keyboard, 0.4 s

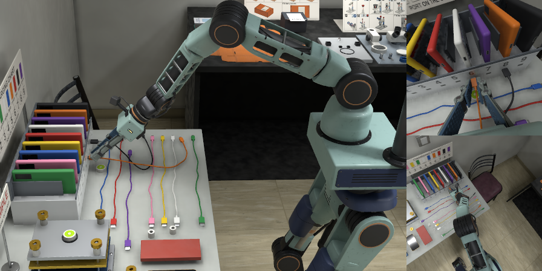R -294 979 1448, -70 71 -4, -6 0 100, 15. Base. Camera 1041, 2 53 85, 100 -4 0

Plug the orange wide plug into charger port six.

> a6 x15
